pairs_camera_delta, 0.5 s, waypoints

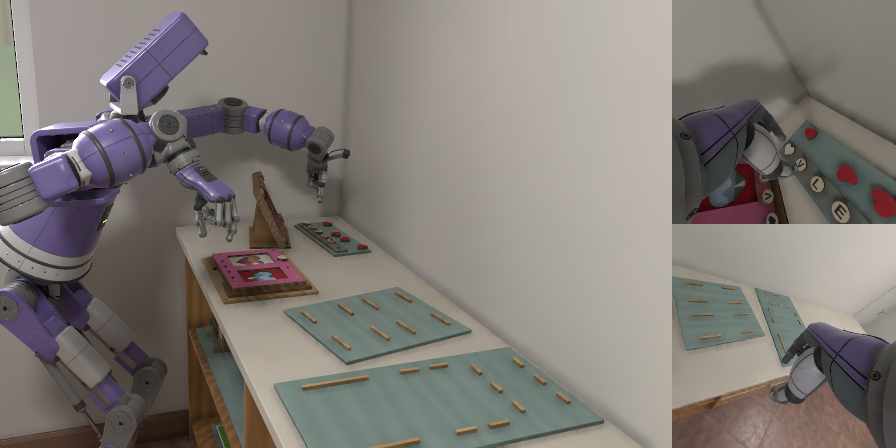R -239 18 1332, -4 96 29, 93 14 -34, 27, tips 15 18 125, 15 76 126, 6 43 74, -10 40 66. L -53 -89 2142, -5 96 28, 11 29 -95, 23, tips 15 -20 124, 15 -73 125, 6 -44 74, -10 -41 66. Base. Camera 661, 4 -96 -29

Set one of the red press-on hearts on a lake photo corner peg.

R: grip=+1 thumb thumb_x=+0 thumb_y=+0 thumb_z=+0 index index_x=+0 index_y=+0 index_z=+0 middle middle_x=-1 middle_y=+0 middle_z=+0 | L: position x=+23 y=+34 z=+88 rotation rx=+0.2 ry=+0.0 rz=-0.4 grip=+1 thumb thumb_x=+0 thumb_y=+1 thumb_z=+0 index index_x=+0 index_y=+0 index_z=+0 middle middle_x=+0 middle_y=+0 middle_z=+0 ring ring_x=+0 ring_y=+0 ring_z=-1
